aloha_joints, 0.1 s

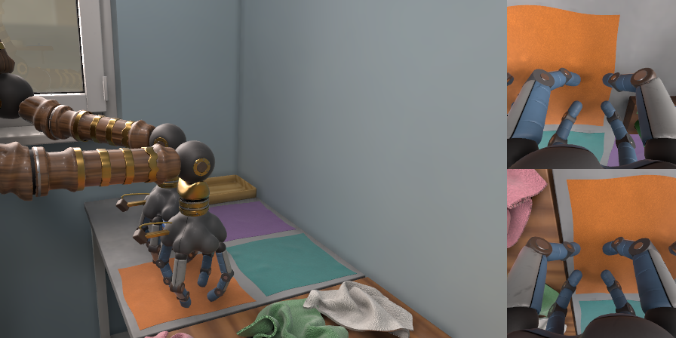R joints -7 -17 17 103 5 -87 -42, 395 -336 819, 0 0 -100, 85 53 0, 60, tips 0 -40 179, 40 0 179, 0 40 179, -39 0 179. L joints -30 13 -25 74 5 -85 -4, 435 -169 820, 0 1 -100, -53 85 1, 60, tips 0 40 179, 39 0 179, 0 -40 179, -40 0 179. Torso joints 629. Base. Camera -47 -1023 1341, 63 72 -30, 76 -65 3
[-0.522, 0.225, -0.437, 1.283, 0.091, -1.490, -0.067, 0.31, 0.000, 0.040, 0.179, 0.039, 0.000, 0.179, 0.000, -0.040, 0.179, -0.040, 0.000, 0.179, -0.115, -0.296, 0.292, 1.799, 0.087, -1.513, -0.726, 0.30, 0.000, -0.040, 0.179, 0.040, 0.000, 0.179, 0.000, 0.040, 0.179, -0.039, 0.000, 0.179, 0.629, 0.000, 0.000, 0.000]

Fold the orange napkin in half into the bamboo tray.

[-0.524, 0.228, -0.438, 1.250, 0.093, -1.459, -0.067, 0.31, 0.000, 0.040, 0.179, 0.039, 0.000, 0.179, 0.000, -0.040, 0.179, -0.039, 0.000, 0.179, -0.115, -0.292, 0.290, 1.769, 0.086, -1.484, -0.726, 0.31, 0.000, -0.040, 0.179, 0.040, 0.000, 0.179, 0.000, 0.040, 0.179, -0.040, 0.000, 0.179, 0.629, 0.000, 0.000, 0.000]
